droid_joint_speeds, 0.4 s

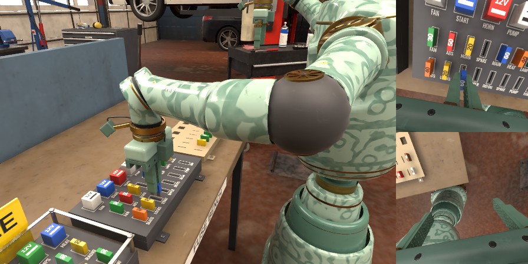R joints 142 61 -101 132 -98 119 -150, 331 -241 300, 0 0 -100, 0 -100 0, 110. L joints 74 79 -73 106 115 -101 57, 430 443 78, 0 0 -100, 0 -100 0, 8. Torso joints 289. Base. Camera 172 838 427, 33 -84 -43, -93 -36 -1

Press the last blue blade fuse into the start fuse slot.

[0.00, 0.00, 0.00, 0.00, 0.00, 0.00, 0.00, 0.00, -0.03, -0.01, -0.01, -0.02, -0.04, 0.05, -0.03, 1.00, 0.000, 0.000, 0.000, 0.000]
